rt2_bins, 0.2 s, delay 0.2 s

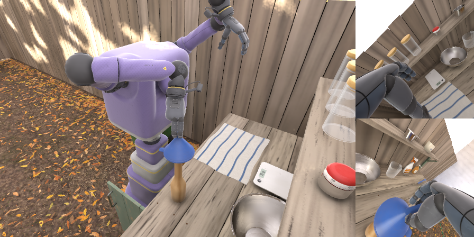R 458 -319 1263, -1 -2 -100, 48 -88 2, 23, tips 17 20 106, 26 59 106, 7 59 106. L 470 40 1461, 0 0 -100, -100 1 0, 83, tips 17 11 104, 26 -92 107, 7 -92 107. Camera 754 -744 1685, -47 67 -58, 82 58 0

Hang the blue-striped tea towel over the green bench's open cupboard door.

0 128 128 136 128 128 128 136 128 120 127 128 135 128 128 135 128 128 128 128 128 128 128 0 128 128 128 128 128 128 128 128 128
